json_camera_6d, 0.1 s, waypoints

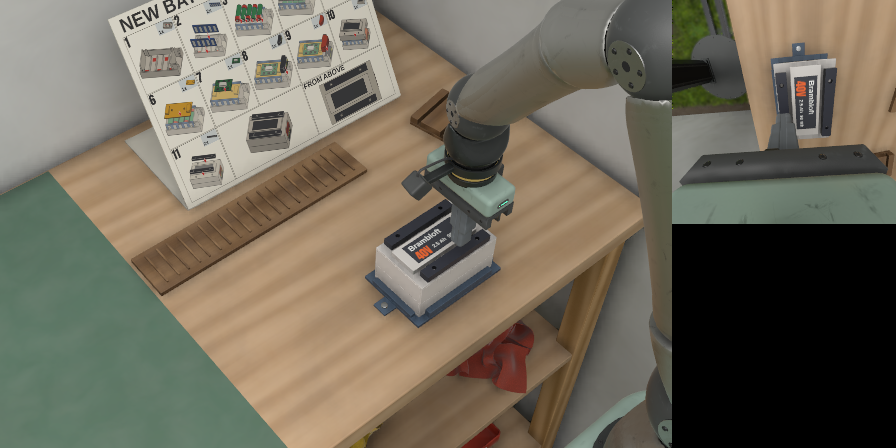R 164 13 1247, 0 66 75, -64 -58 51, 0. Base. Camera 1065, 0 -66 -75
{"arm": {"position": [0.164, 0.013, 1.247], "rotation": [-0.772, 0.478, -0.419, -0.636, -0.580, 0.509], "gripper": 0.000}, "base": [0.000, 0.000, 0.000]}

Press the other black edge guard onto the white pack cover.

{"arm": {"position": [0.176, -0.025, 1.220], "rotation": [-0.770, 0.480, -0.421, -0.638, -0.578, 0.509], "gripper": 0.040}, "base": [0.000, -0.001, 0.000]}
